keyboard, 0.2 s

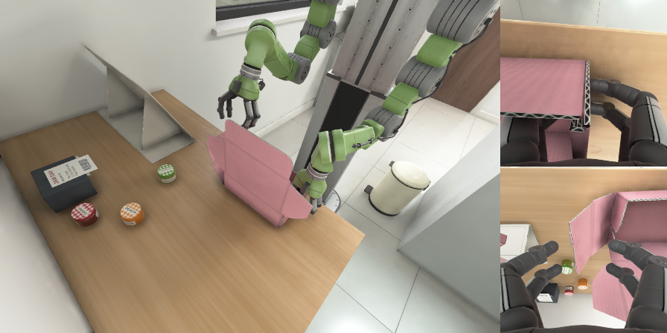R 0 448 632, -21 96 -21, 75 2 -66, 64, tips 18 -40 141, 18 40 141, -18 40 141, -18 -40 141. L 226 616 432, -11 99 -7, 76 4 -65, 5, tips 18 10 129, 18 -10 129, -18 -10 129, -18 11 130. Base. Camera 619, 8 72 69, 99 -11 0

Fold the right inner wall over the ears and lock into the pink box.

R> a35 f5 w31 L> x5
